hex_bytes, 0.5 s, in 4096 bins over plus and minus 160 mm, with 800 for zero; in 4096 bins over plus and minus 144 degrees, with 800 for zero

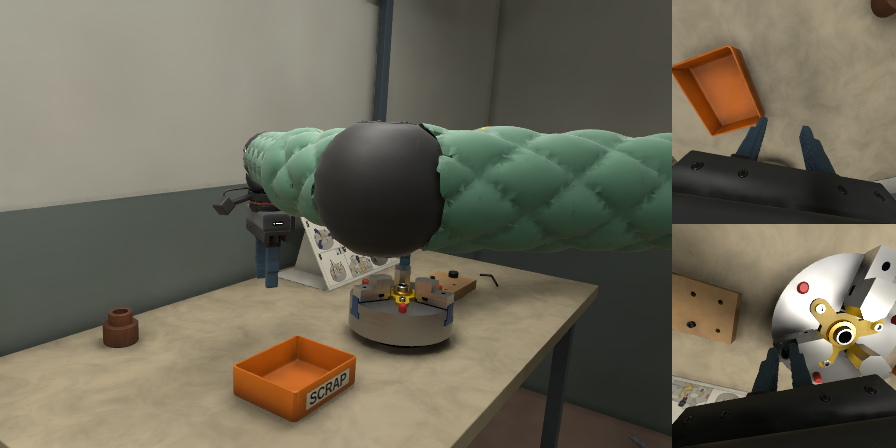R 163 323 1157, 0 100 0, -11 0 -99, 16. L -108 299 942, 0 100 0, -41 0 91, 46. Base. Camera 451, 1 21 98, 100 -5 0

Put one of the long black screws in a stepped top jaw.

80D7D48077FC8015F9D9C800800800800800800956800800800
